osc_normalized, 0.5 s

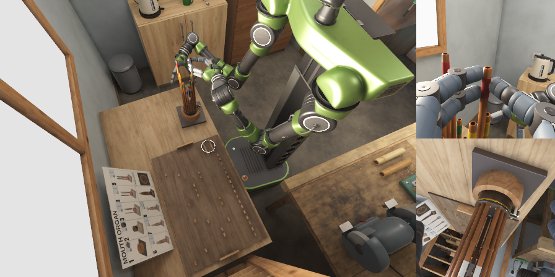R 464 -378 937, 18 66 -73, -91 -18 -38, 126, tips 0 -76 146, 12 74 146, -12 74 147. L 425 -230 1212, 60 -80 1, -80 -60 1, 4, tips 0 11 145, 12 -10 147, -12 -10 147. Base. Camera 559 502 1911, -12 -43 -90, -96 28 0

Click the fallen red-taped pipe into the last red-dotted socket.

[0.000, 0.000, 0.000, 0.000, 0.000, 0.000, -1.00, 0.000, 0.000, 0.000, 0.000, 0.000, 0.000, 0.000, 0.000, 0.000, 0.006, -0.016, 0.167, 0.224, 0.163, -0.011, 0.71, 0.000, 0.072, 0.011, 0.000, -0.075, 0.011, 0.000, -0.074, 0.012, 0.000, 0.000, 0.000]
